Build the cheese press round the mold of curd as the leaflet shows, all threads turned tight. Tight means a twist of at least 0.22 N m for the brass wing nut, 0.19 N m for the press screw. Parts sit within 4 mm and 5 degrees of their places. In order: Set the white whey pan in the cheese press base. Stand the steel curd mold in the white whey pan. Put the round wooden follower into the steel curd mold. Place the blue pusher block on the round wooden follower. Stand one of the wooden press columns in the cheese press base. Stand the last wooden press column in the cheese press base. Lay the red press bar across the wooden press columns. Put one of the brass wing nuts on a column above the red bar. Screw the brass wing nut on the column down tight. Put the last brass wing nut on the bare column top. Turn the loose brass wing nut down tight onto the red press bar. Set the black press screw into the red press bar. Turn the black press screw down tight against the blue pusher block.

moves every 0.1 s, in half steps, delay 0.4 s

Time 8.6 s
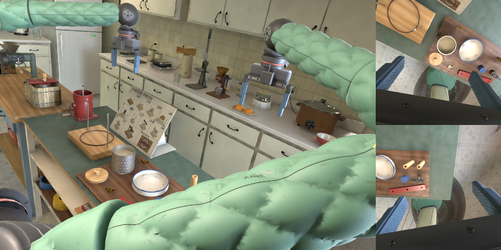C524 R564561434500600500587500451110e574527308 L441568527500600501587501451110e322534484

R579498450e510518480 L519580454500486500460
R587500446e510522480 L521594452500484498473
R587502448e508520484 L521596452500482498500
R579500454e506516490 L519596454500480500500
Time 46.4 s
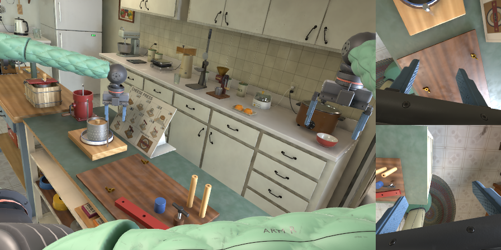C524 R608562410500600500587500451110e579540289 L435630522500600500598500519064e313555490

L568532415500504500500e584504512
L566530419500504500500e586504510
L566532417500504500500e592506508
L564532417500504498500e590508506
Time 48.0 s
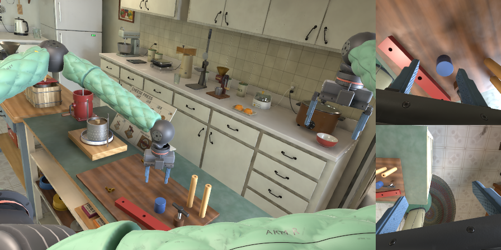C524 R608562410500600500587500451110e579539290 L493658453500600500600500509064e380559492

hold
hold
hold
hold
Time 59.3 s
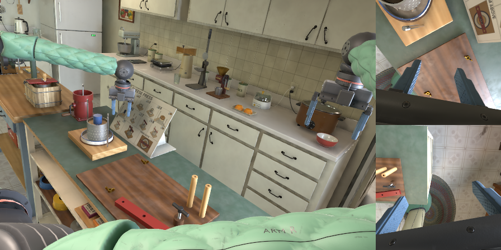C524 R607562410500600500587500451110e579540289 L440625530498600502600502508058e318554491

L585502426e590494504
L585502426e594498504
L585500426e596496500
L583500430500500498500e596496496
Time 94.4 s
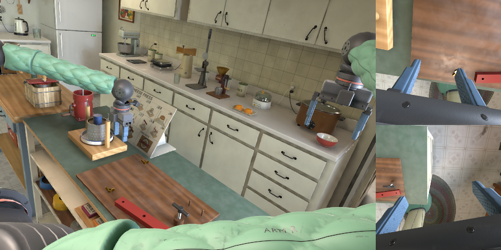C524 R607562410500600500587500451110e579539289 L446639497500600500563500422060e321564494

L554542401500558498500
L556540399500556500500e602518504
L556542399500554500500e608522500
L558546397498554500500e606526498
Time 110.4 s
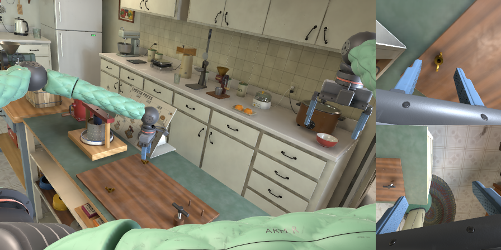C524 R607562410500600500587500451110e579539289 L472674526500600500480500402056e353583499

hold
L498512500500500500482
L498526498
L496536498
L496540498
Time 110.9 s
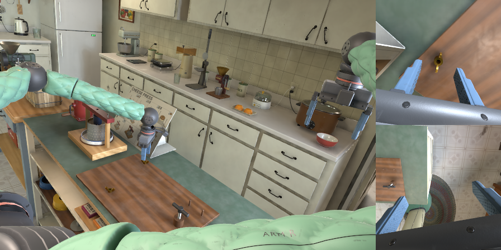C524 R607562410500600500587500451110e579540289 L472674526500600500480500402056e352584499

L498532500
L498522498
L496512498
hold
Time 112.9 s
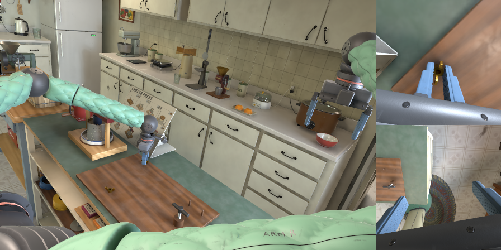C524 R607562410500600500587500451110e579540289 L472684526500600500480500402017e354589499

L474426513500494500500e490466498
L466424519500494500500e482464496
L458430523500492500500e478470496
L451432527500492500500e474474497
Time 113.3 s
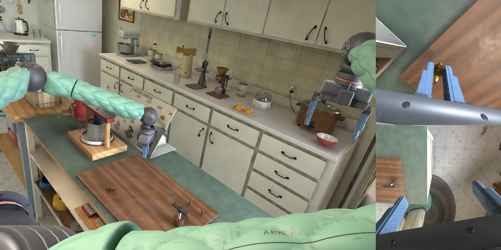C524 R607562410500600500587500451110e578540289 L471672526500600500482500402017e351583499

L445430533500492500500e468472495
L439440533500490500500e468478495
L435444535500490500500e468482495
L427444541500490500500e462480493
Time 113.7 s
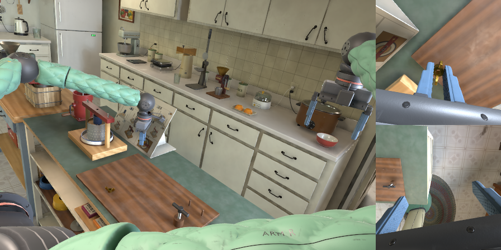C524 R607562410500600500587500451110e578540289 L464657530500600500487500401017e344575498

L423446546500490500500
L417450548500488500500
L413454550500488502500e462490491
L411458552500488500500e466488491
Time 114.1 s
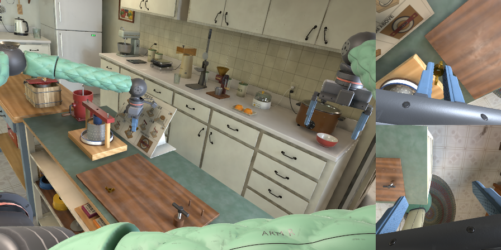C524 R607562410500600500587500451110e578540289 L452643538500600500494500400017e333569496

L413462552500488500500e468490491
L411464552500488500500e468496491
L409466552500488500500e470496491
L407470554500488502500e474498491
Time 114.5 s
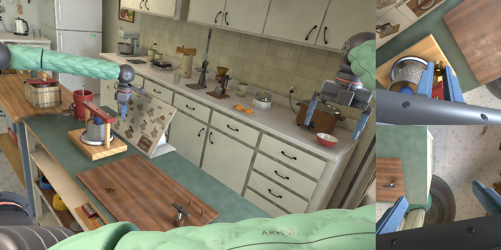C524 R607562410500600500587500451110e578540289 L436632548500600500502500400017e320566494

L409472554502488502500e480498492
L407476554502490500500e482498494
L407482554500490500500e484502494
L409488552500490500500e490506498
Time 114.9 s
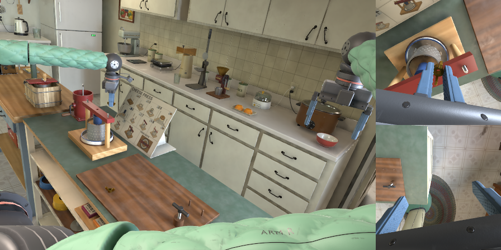C524 R607562410500600500587500451110e578540289 L417624559500600500511500401017e309564491

L419500546500492500500e496508500
L433510537500494500500e502506502
L449520529
L462530521502496502500
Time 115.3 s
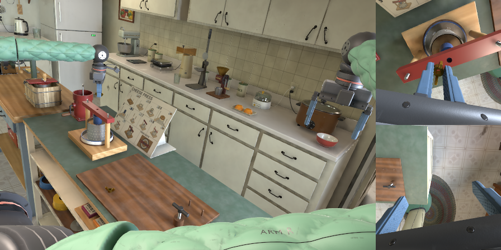C524 R607562410500600500587500451110e579540289 L398619571500600500519500402017e301564488

L476534512
L488530504500498500500
L494520500
hold
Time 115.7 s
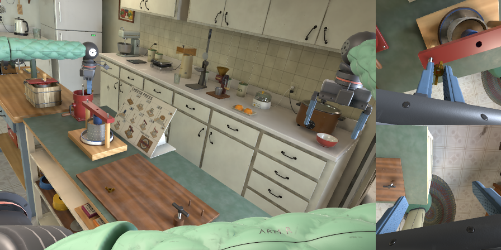C524 R607562410500600500587500451110e578540289 L384620580500600500523500403017e297566487

hold
hold
L500502498
L500508500502500500500
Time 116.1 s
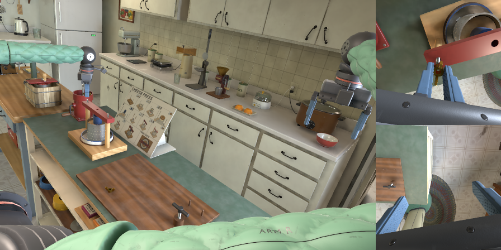C524 R607562410500600500587500451110e578540289 L381626582499600500525500403017e296568487

L502512500
L500512498
L500512498500502498500
L498510498500514498500
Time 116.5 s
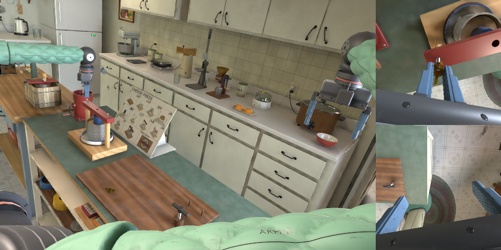C524 R607562410500600500587500451110e578540289 L381627582500600500525500403017e296568487

L498508498500526500500
L498506498500532500500e522500510
L498506498500536500500
L498506498500536500500
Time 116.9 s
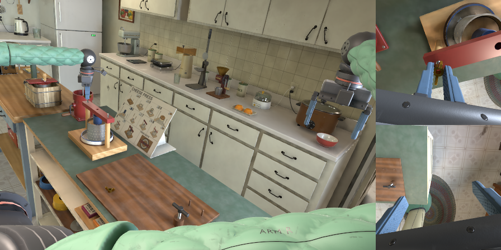C524 R607562410500600500587500451110e578540289 L381629582500600501523500403017e296570487

L498508498500532500500
L498510498500520500500
L498512498
L498514498
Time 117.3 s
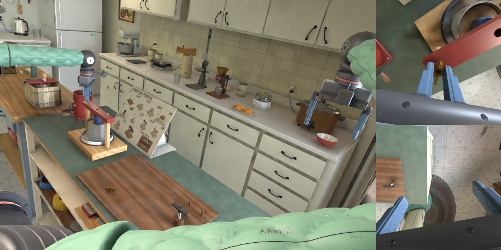C524 R607562410500600500587500451110e578540289 L381630582500600500499500400017e296570487

L498512498
hold
L498500498
hold
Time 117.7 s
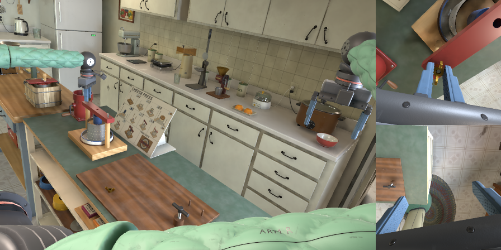C524 R607562410500600500587500451110e578540289 L381632582500600500487500401017e296572487

hold
hold
hold
hold
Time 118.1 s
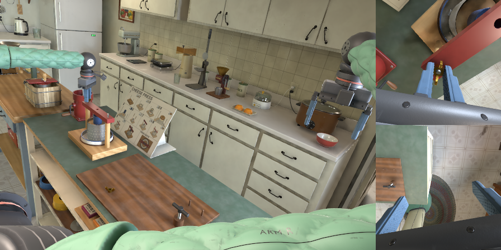C524 R607562410500600500587500451110e578540289 L381633582500600500487500401017e296572487

L498502498500518500500
L498502498502548500500
L498504498502568500500
L498504498500576500500
L498504498500578500500
L498504498500576500500
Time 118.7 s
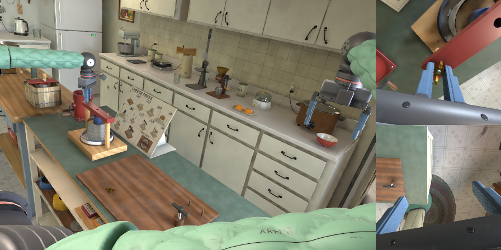C524 R607562410500600500587500451110e578540289 L381633582500600500482500402017e296572487

L498504498500576500500
L498504498500578500500
L498504498502574500500
L498504498502552500500
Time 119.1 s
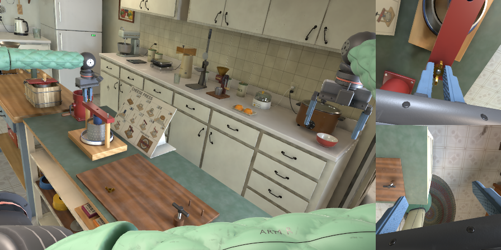C524 R607562410500600500587500451110e578540289 L381633582500600500435501424017e295575487

L498504498500524500500
hold
hold
L498504498500500500529e522494510
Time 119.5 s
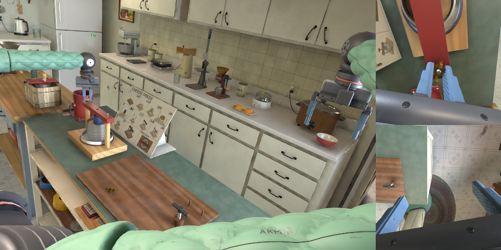C524 R607562410500600500587500451110e578540290 L381633582500600501405501470017e295577487

Le522494510
hold
hold
hold
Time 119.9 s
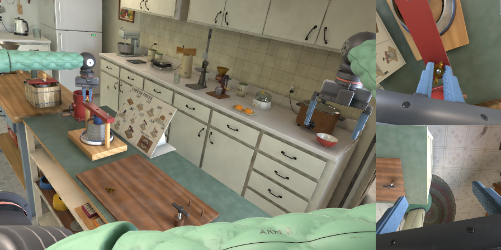C524 R607562410500600500587500451110e578540289 L381633582501600501402501480017e295577487

hold
L500498504
L504496522500500502500
L513496534500496502500
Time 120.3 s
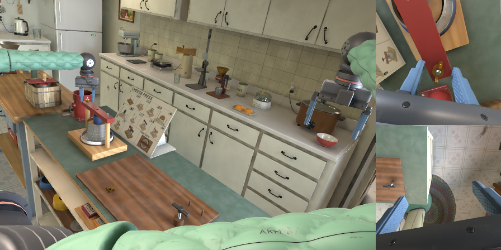C524 R607562410500600500587500451110e578540290 L381634582500600500402500480046e295577487

L525498538500486500500
L535500529500480500500
L540500511500478500500e564494521
L538500491500478500500
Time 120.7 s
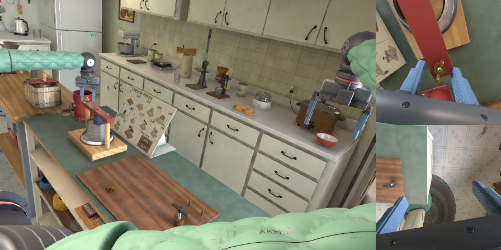C524 R607561410500600500587500451110e578540289 L381633584500600500402500480046e297576488

L528498475502478500500
L515500464502478500500
L505500458500476500500
L493500458500476500500
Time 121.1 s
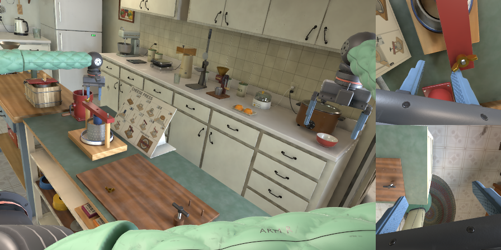C524 R607562410500600500587500451110e579540290 L388633591500600500405499468046e307576492

L471502467500476498500
L456502483500476498500e480496492
L450502505498478500500
L452502523498478500500
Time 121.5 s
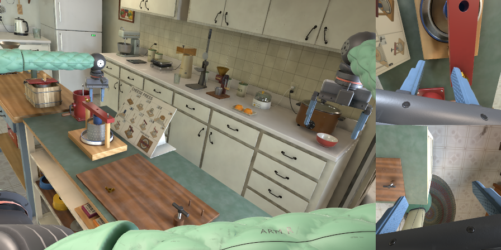C524 R607562410500600500587500451110e579540289 L393633584499600500412499453046e305575491

L459502533500476500500
L469502541500476500500
L489502544500478500500
L511502542500478500500
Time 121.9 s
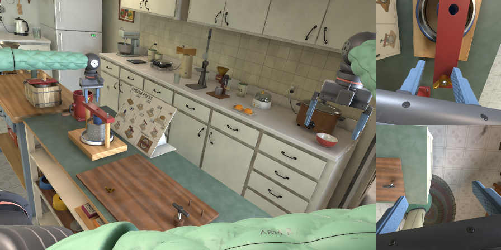C524 R607562410500600500587500451110e578540289 L386633581500600500421500439046e298575488

L527502531500478502500
L536500515502478502500
L538500495502478500500e546492513
L532500479502478500500
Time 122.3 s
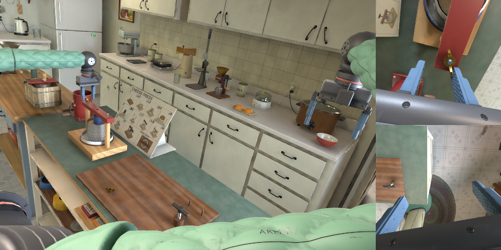C524 R607562410500600500587500451110e578540289 L380633589500600500433500426046e300576490

L525498467502476500500
L513500460500476500500
L491502456500478498500
L471502463500478498500
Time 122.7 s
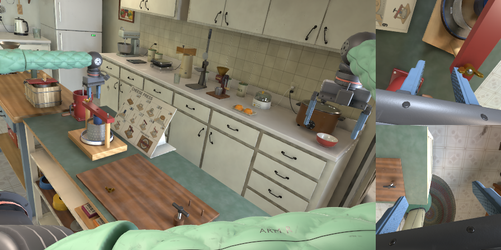C524 R607562410500600500587500451110e578540290 L387633594499600500446499416046e308575492

L456502479500478500500
L448502495498478500500
L446502507498478500500e496500498
L452502519500476500500e508498504
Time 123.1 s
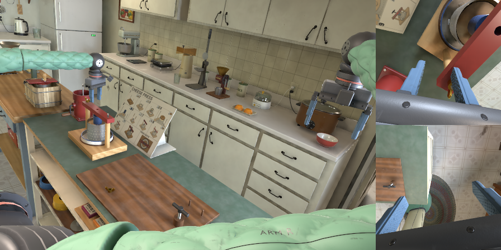C524 R607562410500600500587500451110e578540289 L390633586499600501461500408046e304575491

L467500533500478500500e528496509
L483502540500478500500
L505500542500478500500
L521500534500478500500
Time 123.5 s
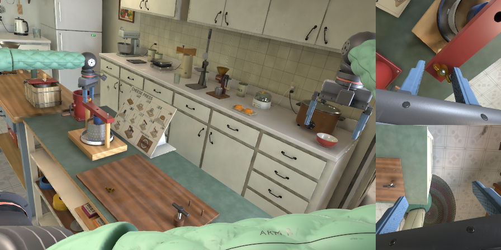C524 R607562410500600500587500451110e578540289 L380633584500600500476500403046e296575488

L532500517502478500500
L536502499502476500500
L536500485502476500500
L531500473500478500500
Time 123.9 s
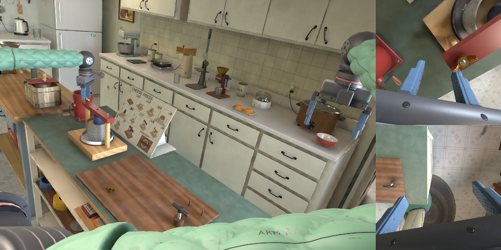C524 R607562410500600500587500451110e578540290 L377633592500600500493500400046e301575490

L517500458500478500500
L503502458500480500500e494496498
L497502472e502496500
Le518494506
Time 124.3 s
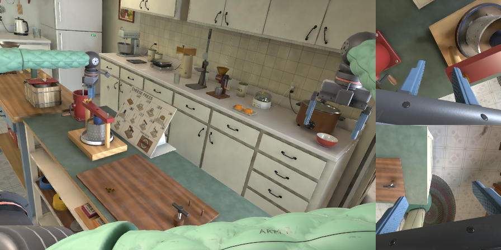C524 R607562410500600500587500451110e578540289 L384633594500600500511500401046e306575491

hold
hold
Re500484520 L480500490500490500500e500494500
L460498479500482498500e478492492
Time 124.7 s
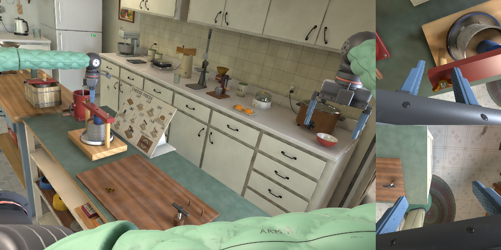C524 R607561410500600500587500451110e578540289 L386633587500600500523501403046e302574490

L444498477500478498500
L442500483500478500500
L450500503500478500500
L460502525500478500500
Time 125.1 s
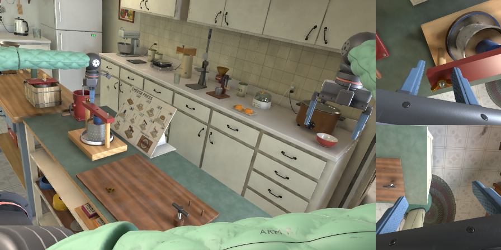C524 R608562410500600500587500451110e579540289 L385634586499600500525500403046e301573490

L475504539498476500500
L495504540500478500500
L513502534500478500500
L526500523500478500500
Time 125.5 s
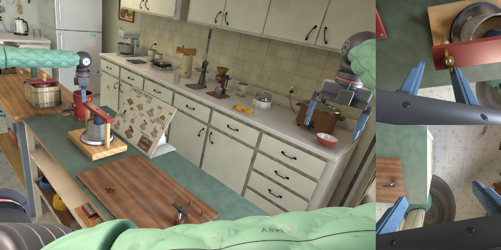C524 R607561409500600500587500451110e579539289 L375633584500600500541500409046e292573486

L534498511502476500500e558490521
L540498499502476500500e552492519
L536498479502478500500e532498513
L525500461500478500500e510500504
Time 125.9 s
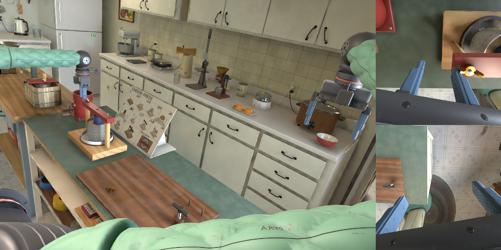C524 R607562410500600500587500451110e579539289 L373634592500600499555499417046e298574488

L503502452500478500500e490496496
L487502450500478500500
L471502453500476500500
L469502461498478500500
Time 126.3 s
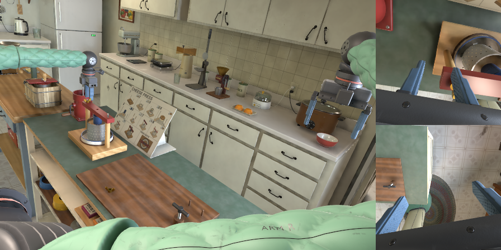C524 R607562410500600500587500451110e579539289 L380633592500600500569500427046e303572490

L494502486498486500500
L522502510
L526502513
hold
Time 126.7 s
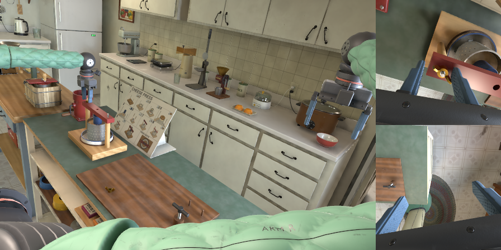C524 R607562410500600500587500451110e579539289 L379634583500600501580500440046e294572487

hold
hold
hold
hold
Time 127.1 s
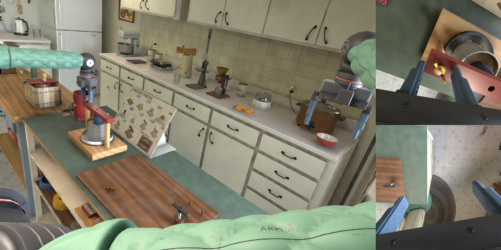C524 R607562410500600500587500451110e579539289 L381634583500600500584500445046e296572488

L500504498500500500460
L502506496500508500460
L500504496500542500460e516502506
L498502496500578500477
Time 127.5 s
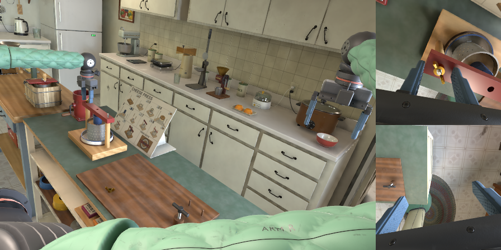C524 R607561410500600500587500451110e579539289 L381634583500600500584500445046e296572487

L498500496500596498500e518502508
L498500496500600498500
L498500496500600500500
L498500496500600500500e520506510
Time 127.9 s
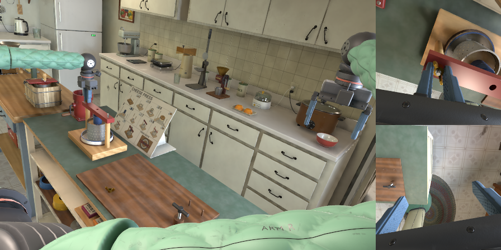C524 R607562410500600500587500451110e579539289 L381634582500600500576500435017e296572487

L498500496500600500500
L498500496500600500500e522500510
L498500496500588500500
L498500496500578500500
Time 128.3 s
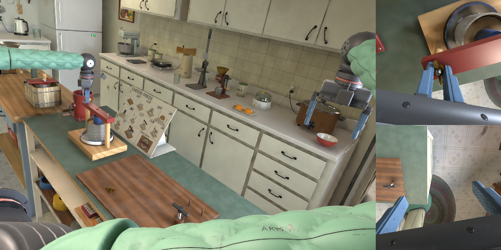C524 R607562410500600500587500451110e579539289 L381634582500600500515500401016e295574487

L498500496500566500500
L498500496500552500500e522498510
L498500496500530500500
hold
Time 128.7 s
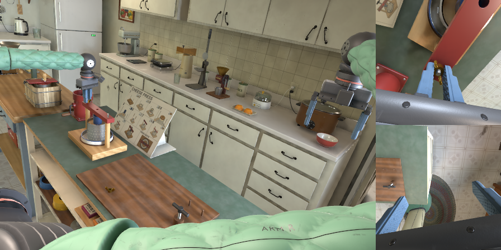C524 R607562410500600500587500451110e579539289 L381634582500600500448500415016e295574487

L498500496500504500500
hold
L498500498500500500500
hold
